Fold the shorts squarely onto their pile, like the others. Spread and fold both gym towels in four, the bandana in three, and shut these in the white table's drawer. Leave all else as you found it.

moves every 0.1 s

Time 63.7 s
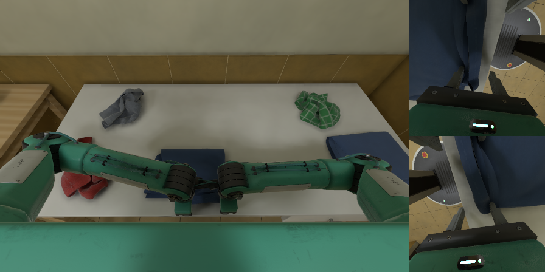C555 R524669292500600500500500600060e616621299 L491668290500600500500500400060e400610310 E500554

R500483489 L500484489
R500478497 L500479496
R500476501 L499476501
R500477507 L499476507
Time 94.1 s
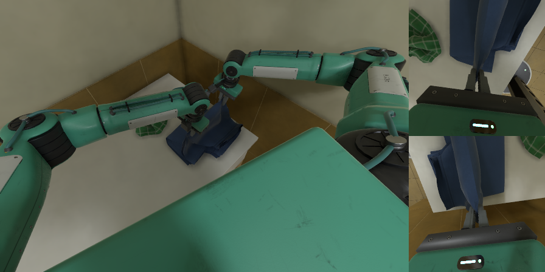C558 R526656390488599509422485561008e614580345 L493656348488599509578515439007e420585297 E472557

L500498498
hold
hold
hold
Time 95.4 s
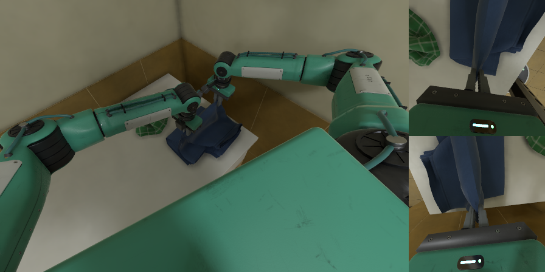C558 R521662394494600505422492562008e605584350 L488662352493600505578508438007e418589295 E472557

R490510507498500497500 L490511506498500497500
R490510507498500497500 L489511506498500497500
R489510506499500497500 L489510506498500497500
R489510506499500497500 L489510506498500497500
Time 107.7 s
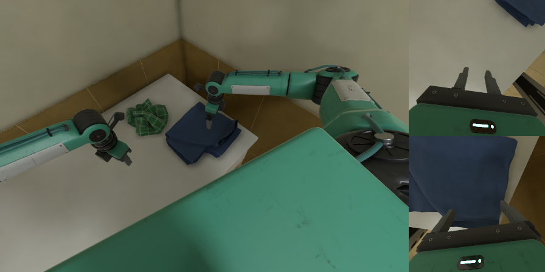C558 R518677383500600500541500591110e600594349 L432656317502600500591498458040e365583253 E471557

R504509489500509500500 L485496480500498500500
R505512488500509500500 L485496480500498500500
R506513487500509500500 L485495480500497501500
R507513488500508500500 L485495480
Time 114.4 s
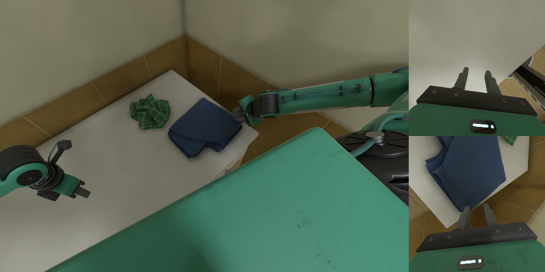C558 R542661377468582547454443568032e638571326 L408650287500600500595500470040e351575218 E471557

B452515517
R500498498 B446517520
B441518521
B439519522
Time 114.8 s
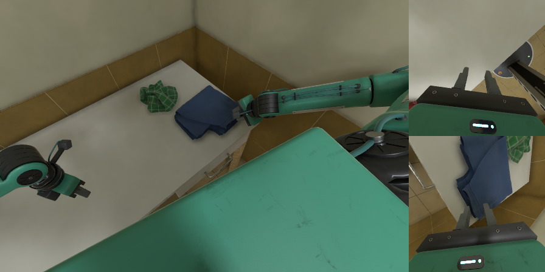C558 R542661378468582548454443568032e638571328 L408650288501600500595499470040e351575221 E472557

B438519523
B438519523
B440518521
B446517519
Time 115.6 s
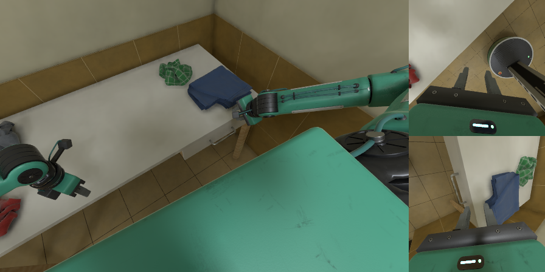C558 R542661379468582548454442567032e637572329 L408650289501600500595500470040e351576220 E471557

B488504505
hold
hold
hold
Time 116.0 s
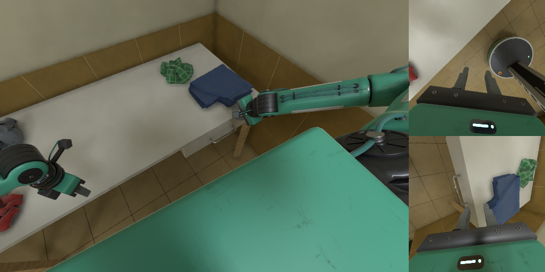C558 R542661378468582548454443568032e637572326 L408651289501600500595499470040e351576216 E471557

hold
hold
hold
hold
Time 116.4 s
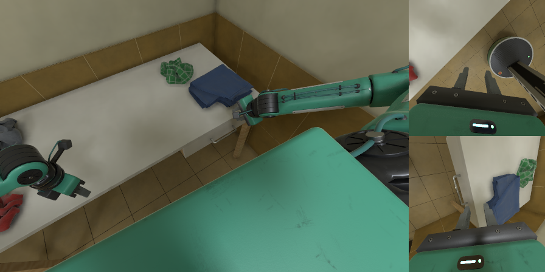C558 R542661378468582548454442567032e637571327 L408650288500600500595500470040e351576217 E471557

hold
hold
hold
E495497
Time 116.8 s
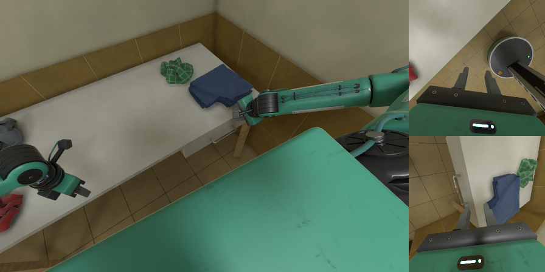C558 R542661378468582548454442567032e637571326 L408650288501600500595499470040e351575216 E471557

E483492
E474487
E477489
hold
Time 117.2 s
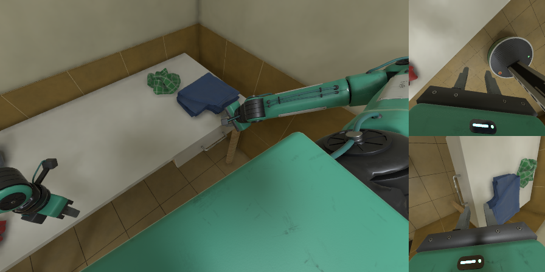C555 R528662380464582545448442563032e628572337 L403651279501600500598500479040e353576202 E466555

hold
hold
hold
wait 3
R500503499e499505501 L500503499e500504501
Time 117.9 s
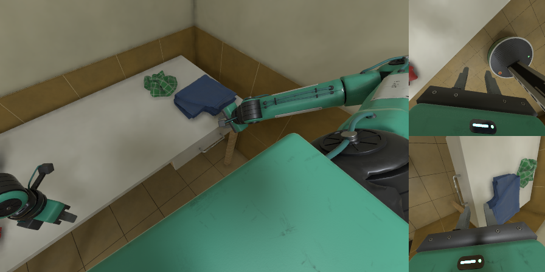C555 R527662380463582544447442562032e627572339 L403651277501600500598500480040e354576200 E466554

R500511499e499513501 L500511499e500512501
R500518499e499520501 L500518499e500519501
R500520499e499522501 L500520499e500521501
R500516499e500519500 L500517499e500519501
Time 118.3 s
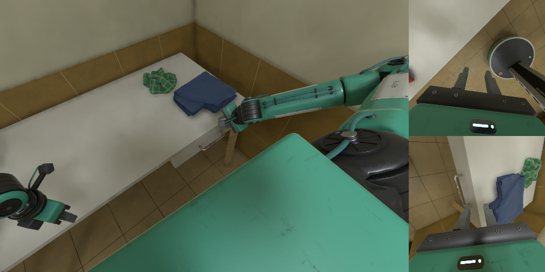C555 R527662380463582544447443562032e627573339 L402652277501600500598499480040e354576200 E466554

R500509498e500512500 L500510499e500512501
hold
hold
hold
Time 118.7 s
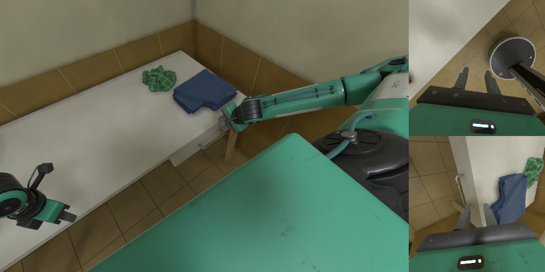C555 R527662380463582544447442562032e627572339 L402651278501600500598500480040e354576200 E466554

hold
hold
R505511495502500502500
R509523491504500503500
R509527490505500504500
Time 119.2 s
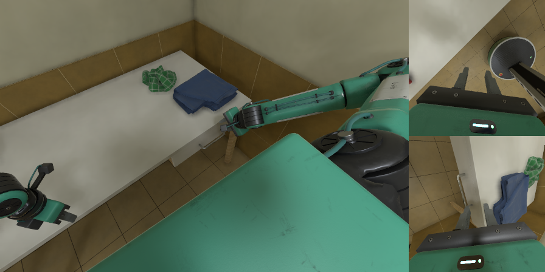C555 R529667379461580546448440561032e628574338 L402651278501600500598499480040e354576200 E466554

R507526492505500504500
R506526494504500504500
R504526496504500504500 L500500499
R502526498505501504500
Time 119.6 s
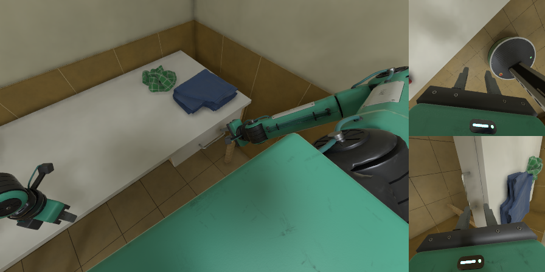C555 R531679376456574551453433556032e627580337 L402651278501600500598500480040e354576200 E466554

R501526499505501503500
R499526500504500503500
R497526502503500503500
R496527504502500502500
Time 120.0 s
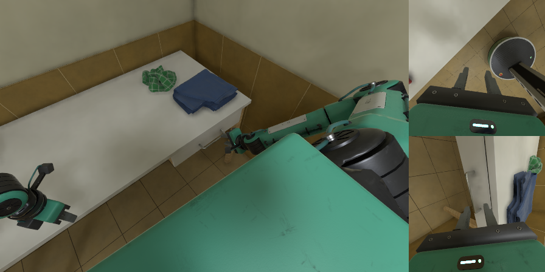C555 R530691377453568556456427553032e623590337 L402651278501600500598500480040e354576200 E466554

R495527507503500502500
R493526509503500502500e485525501
R492524509502500502500e485522502
R494514505
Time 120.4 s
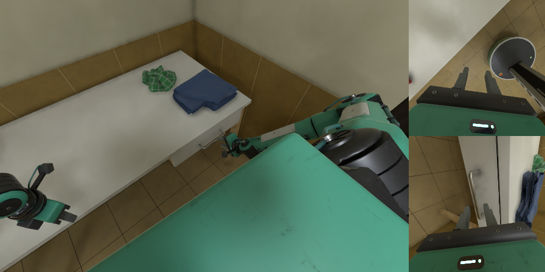C555 R527703381451565558459424550032e618600337 L402651278501600500598500480040e354576200 E466554

R498504500501500500500
hold
hold
hold
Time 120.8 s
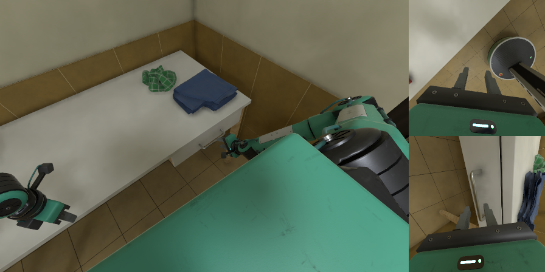C555 R527704381451564559459423549032e617601337 L402651278501600500598500480040e354576200 E466554

hold
R500499500
R500499501
hold
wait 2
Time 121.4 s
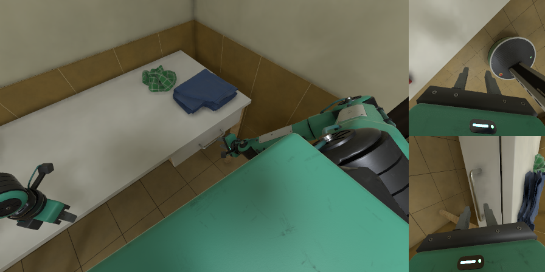C555 R527704382451564559459423549032e617601337 L402651278501600500598500480040e354576200 E466554

R496504504
R492510509
R490512510
R491512511
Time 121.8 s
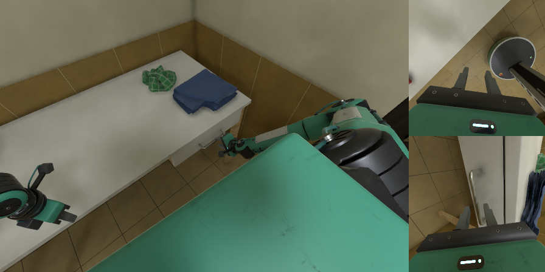C555 R524708385451564559459423549032e613605337 L402651278501600500598500480040e354576200 E466554

R491512511
R491511510
R491511510
R492511509
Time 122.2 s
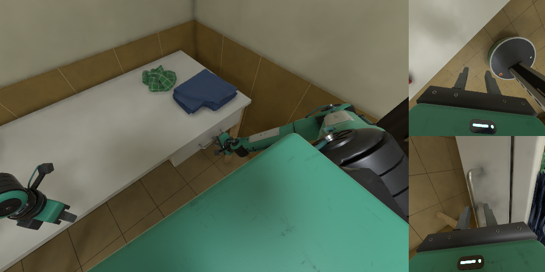C555 R520714390451564559459423549032e608611338 L402651278501600500598500480040e354576200 E466554

R495507505
hold
hold
hold
hold
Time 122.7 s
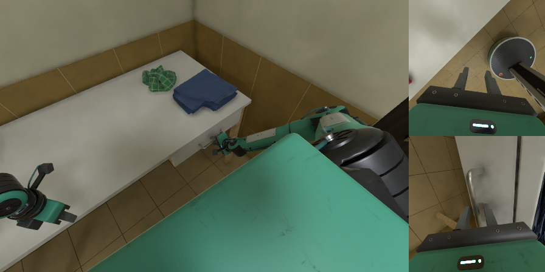C555 R518716391451564559459423549032e606613338 L403651277501600500598500480040e354576200 E466554

R500499500500500500468
hold
R501499499
hold
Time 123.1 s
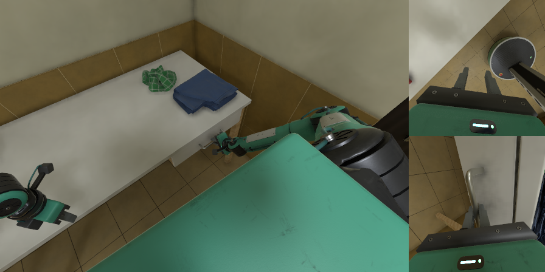C555 R519716392451564559458423549012e606612338 L403651277501600500598499480040e354576200 E466554

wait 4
R503499495
R506499492
R508499489
R510499486
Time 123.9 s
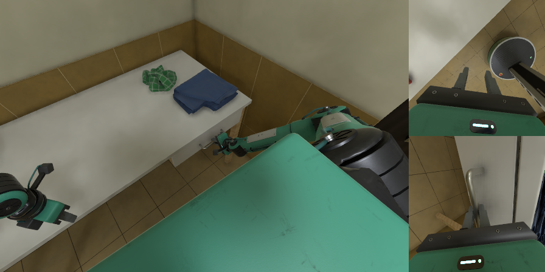C555 R519715390451564559458423549012e607612337 L403651277501600500598499480040e354576199 E466554

R512499485
R511499485
R511500486 L501499498
R511500486
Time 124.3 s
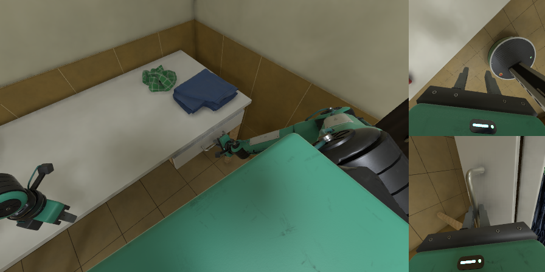C555 R522716387451564559459423549012e609612335 L403651277501600500598499480040e354576199 E466554

R512500485
R511500486
R509500488
hold
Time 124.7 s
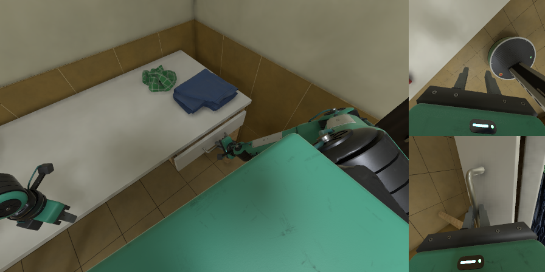C555 R524716385450564559459423548012e611611334 L403651277501600500598499480040e354576199 E466554

hold
hold
R511500486e505495499
R516500480
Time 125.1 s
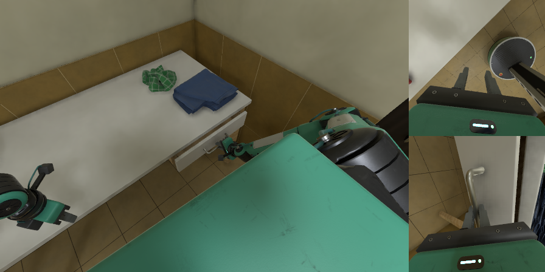C555 R526716383450564559459423548012e612611334 L403651277501600500598499480040e354576199 E466554

R519500476
R519500476
R519500476
R518500477
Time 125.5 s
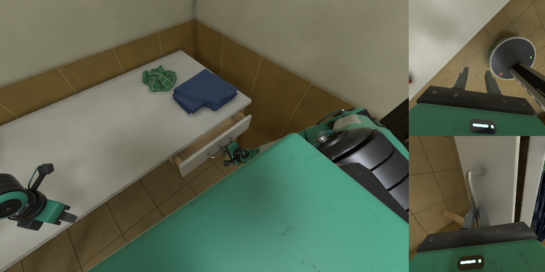C555 R531716376450563559459423548012e616609331 L403651277501600500598499480040e354576199 E466554

R518500477
R519500477
R519500476
R519500476
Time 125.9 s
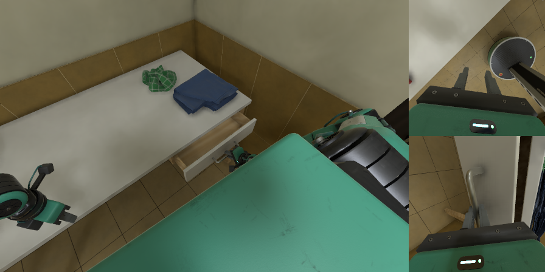C555 R537716369450563559459423548012e620607329 L403651277501600500598499480040e354576199 E466554

R518500476
R518500477
R518500476e507492498
R519500476
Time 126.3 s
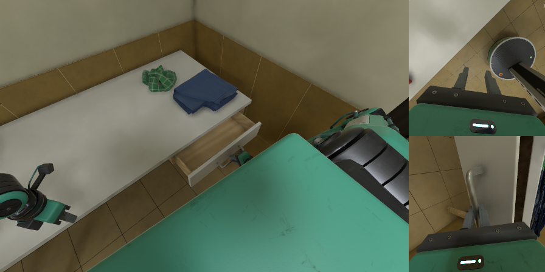C555 R543716363450563559459423548012e623605327 L403651277501600500598499480040e354576199 E466554

R518500476
R519500476
R519500476
R519500476
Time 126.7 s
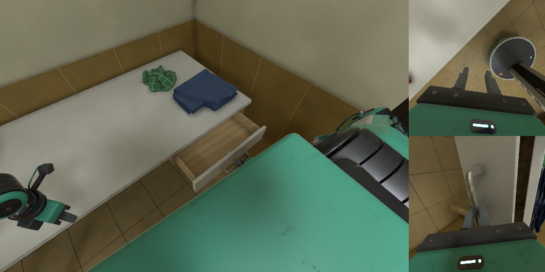C555 R549716356450563559459422548012e626603326 L403651277501600500598499480040e354576199 E466554

R518500476
R518500476
R519500475
R519500475
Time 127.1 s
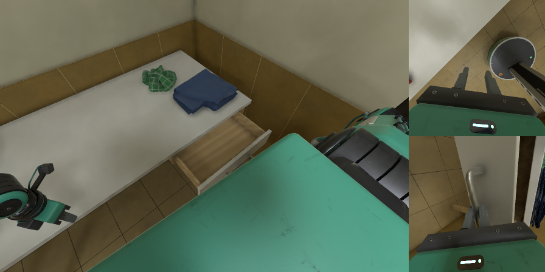C555 R554716349450563559459422548012e629601324 L403652277501600500598499480040e354576199 E466554

R519500476
R518500476
R519500475
R518500476
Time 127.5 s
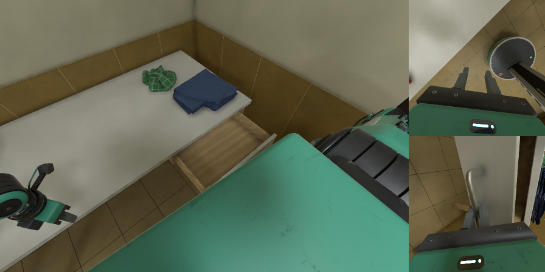C555 R560716342450563559459422548012e631600322 L403651277501600500598499480040e354576199 E466554

R513500482
hold
hold
R508500488
R511500485
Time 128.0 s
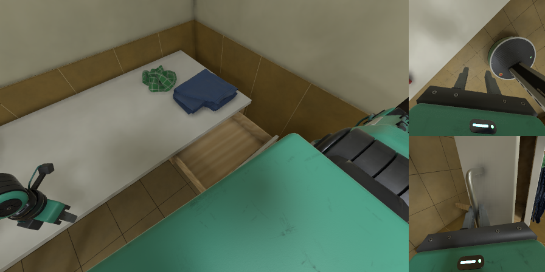C555 R561716341450563559459422548012e631599321 L403652277501600500598499480040e354576200 E466554

R512500483
R512500484
R511501484
R511501484
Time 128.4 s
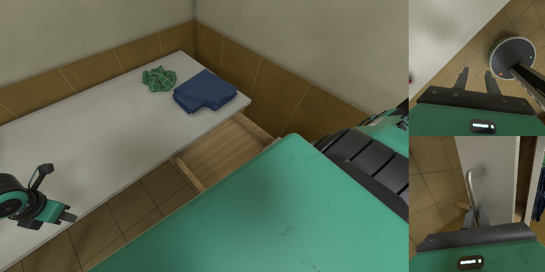C555 R564716337450563559459422548012e632599321 L403651277501600500598499480040e354576200 E466554

R509501486
R507501489
hold
hold
R508501488
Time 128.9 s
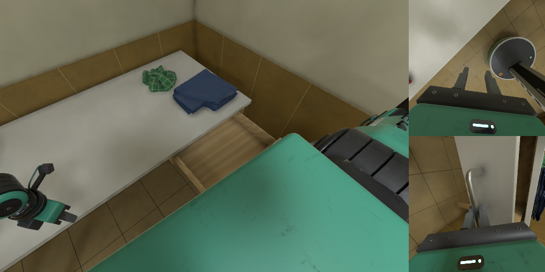C555 R565716336450563559459422548012e632599320 L403652277501600500598499480040e354576200 E466554

R511501485
R512501483
R512501483
R512501483e501498501
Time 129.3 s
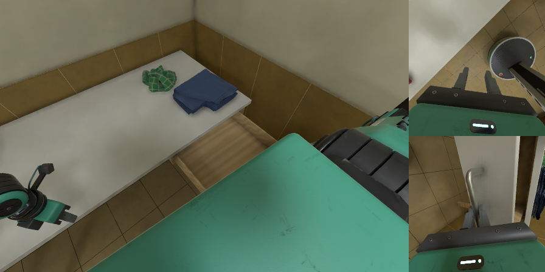C555 R568715333450563559459422548012e633598320 L403651277501600500598499480040e354576200 E466554

R511501484
R509501487
hold
hold
hold
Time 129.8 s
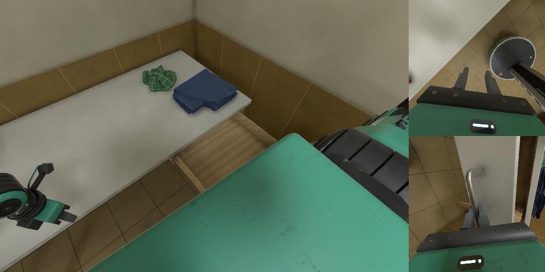C555 R569715332450563560459422548012e633598320 L403651277501600500598499480040e354576200 E466554

R508501488
R510501485
R512501483
R512501483
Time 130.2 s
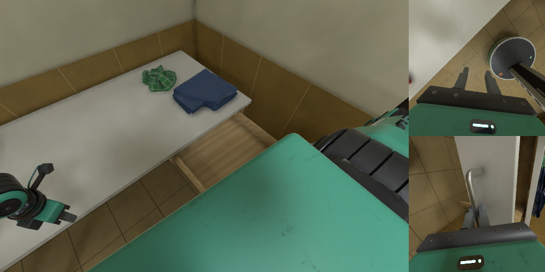C555 R571715329450563560459422548012e633598319 L403651277501600500598499480040e354576200 E466554

R512501483
R511501484
R509501487
hold
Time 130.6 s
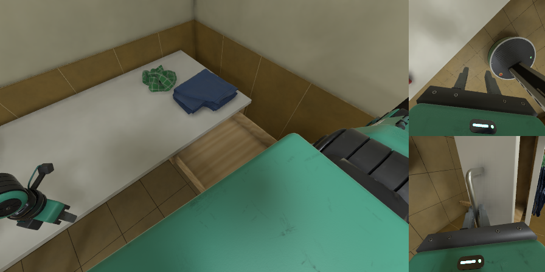C555 R573715327450563559459422548012e634598319 L403651277501600500598499480040e354576200 E466554

hold
R503500494
R501500497
R501500498
hold
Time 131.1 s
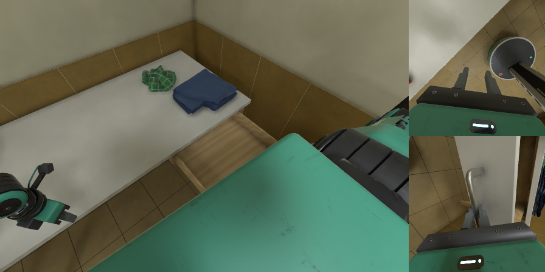C555 R573715327450564559459423548012e634597319 L402651278501600500598500480040e354576200 E466554

hold
R501500498499501500523
hold
hold
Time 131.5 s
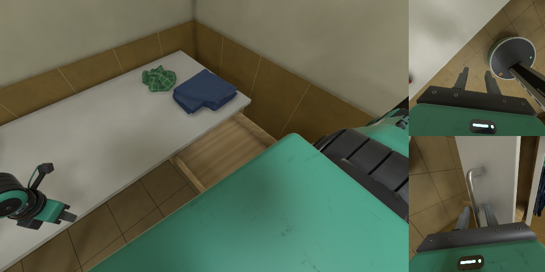C555 R573715327451564559459423549035e634597319 L402651278501600500598500480040e354576200 E466554

hold
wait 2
R502498497
R510490488
R517482479
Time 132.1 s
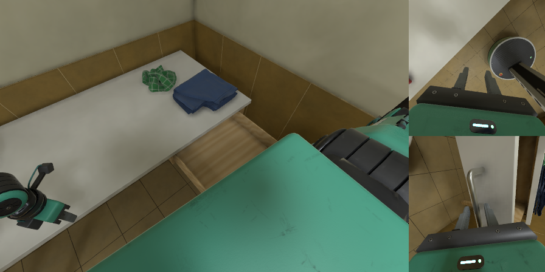C555 R575714325451564559459423549035e634596319 L402651278501600500598499480040e354576200 E466554

R514477481499499499500
R508474488498500498500
R504469495496500497500
R501465499494500496500
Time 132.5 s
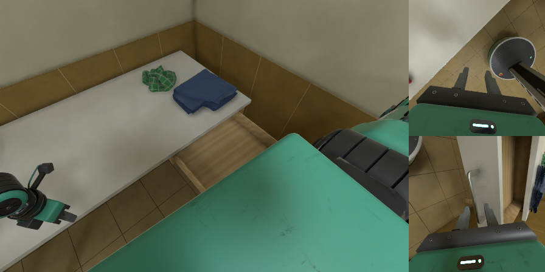C555 R579702319453568556457427552035e637585322 L402651278501600500598500480040e353576200 E466554

R500463500494500495500
R499462500494500495500
R499462500494499495500
R499464500494500495500
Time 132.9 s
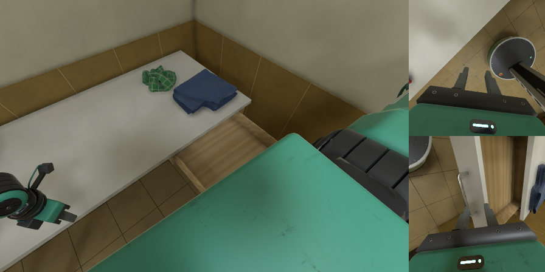C555 R579686320459577549451436559035e638565326 L402651278501600500598500480040e353576200 E466554

R499469500494501495500
R497475501494502496500
R492479504493506497500
R487482506492509498500
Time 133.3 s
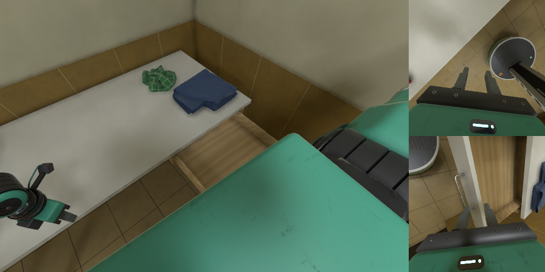C555 R577675321467584543450446567035e636551329 L402651278501600500598500480040e354576200 E466554

R480485509492510498500
R475486512493511498500
R470487515493511498500
R468488516492511498500
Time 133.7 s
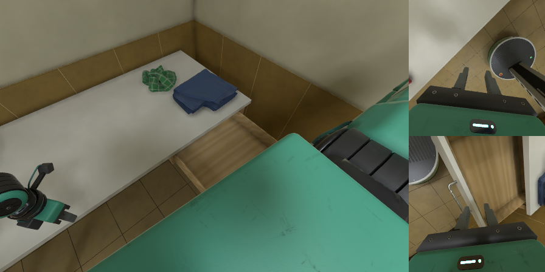C555 R566668327476589538460455580035e636549329 L402651278501600500598500480040e354576200 E466554

R466488516492511498500
R466487516492511498500
R468487514492511498500
R471488513493510498500
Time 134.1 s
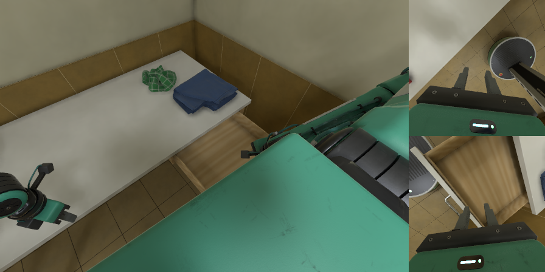C555 R552663334484594530474467591035e636559329 L402651278501600500598500480040e354576200 E466554

R472487512493510498500
R473486512492511498500
R473486512492511498500
R473486512492511498500e482537513
